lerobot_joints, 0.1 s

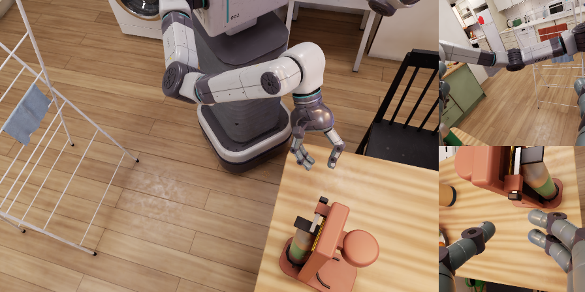R joints 92 24 -40 67 -140 98 -16, 777 -210 435, 58 -7 -81, -66 -62 -42, 33, tips 0 -26 146, 12 24 147, -12 24 147. L joints 63 34 -15 101 -51 81 -149, 442 116 597, -19 -98 -7, -90 20 -40, 126, tips 0 75 145, 12 -74 147, -12 -74 147. Torso joints 226. Camera 1017 -523 1174, -47 16 -87, 47 88 -9
{"right_j1.pos": 91.8, "right_j2.pos": 24.2, "right_j3.pos": -40.1, "right_j4.pos": 67.4, "right_j5.pos": -140.1, "right_j6.pos": 98.2, "right_j7.pos": -16.0, "right_grip.pos": 26, "right_thumb_x.pos": 0.0, "right_thumb_y.pos": -26.0, "right_thumb_z.pos": 145.6, "right_index_x.pos": 11.5, "right_index_y.pos": 24.4, "right_index_z.pos": 146.8, "right_middle_x.pos": -11.5, "right_middle_y.pos": 24.4, "right_middle_z.pos": 146.8, "left_j1.pos": 63.2, "left_j2.pos": 33.5, "left_j3.pos": -14.6, "left_j4.pos": 101.4, "left_j5.pos": -51.2, "left_j6.pos": 81.2, "left_j7.pos": -149.4, "left_grip.pos": 100, "left_thumb_x.pos": 0.0, "left_thumb_y.pos": 75.2, "left_thumb_z.pos": 145.4, "left_index_x.pos": 11.5, "left_index_y.pos": -74.1, "left_index_z.pos": 146.5, "left_middle_x.pos": -11.5, "left_middle_y.pos": -74.1, "left_middle_z.pos": 146.5, "t1.pos": 225.6}

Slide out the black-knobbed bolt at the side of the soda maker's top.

{"right_j1.pos": 98.7, "right_j2.pos": 19.2, "right_j3.pos": -46.5, "right_j4.pos": 54.2, "right_j5.pos": -140.5, "right_j6.pos": 97.4, "right_j7.pos": -10.5, "right_grip.pos": 27, "right_thumb_x.pos": 0.0, "right_thumb_y.pos": -25.9, "right_thumb_z.pos": 145.6, "right_index_x.pos": 11.5, "right_index_y.pos": 24.8, "right_index_z.pos": 146.9, "right_middle_x.pos": -11.5, "right_middle_y.pos": 24.8, "right_middle_z.pos": 146.9, "left_j1.pos": 63.2, "left_j2.pos": 33.6, "left_j3.pos": -14.6, "left_j4.pos": 101.5, "left_j5.pos": -51.2, "left_j6.pos": 81.2, "left_j7.pos": -149.4, "left_grip.pos": 100, "left_thumb_x.pos": 0.0, "left_thumb_y.pos": 75.2, "left_thumb_z.pos": 145.4, "left_index_x.pos": 11.5, "left_index_y.pos": -74.1, "left_index_z.pos": 146.5, "left_middle_x.pos": -11.5, "left_middle_y.pos": -74.1, "left_middle_z.pos": 146.5, "t1.pos": 225.3}
